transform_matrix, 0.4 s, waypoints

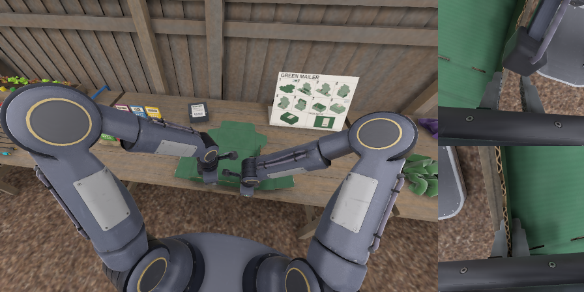R 390 -58 21, 22 0 -98, 98 -1 22, 3. L 364 77 110, 9 -9 -99, -97 -23 -7, 24. Base. Head 8 50. Camera 49 10 700, 64 9 -77, 14 -99 0
right matrix: 0.015 0.976 0.216 0.390 1.000 -0.014 -0.003 -0.058 0.000 0.216 -0.976 0.021; gripper: 0.003
left matrix: 0.222 -0.971 0.091 0.364 -0.969 -0.230 -0.085 0.077 0.104 -0.069 -0.992 0.110; gripper: 0.024
base: 0.000 0.000 0.000
head: 0.138 0.873

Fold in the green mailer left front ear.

right matrix: 0.017 0.979 0.205 0.389 1.000 -0.017 0.000 -0.058 0.004 0.205 -0.979 0.020; gripper: 0.000
left matrix: 0.675 -0.735 -0.065 0.350 -0.708 -0.619 -0.340 0.118 0.210 0.275 -0.938 0.117; gripper: 0.001
head: 0.137 0.873
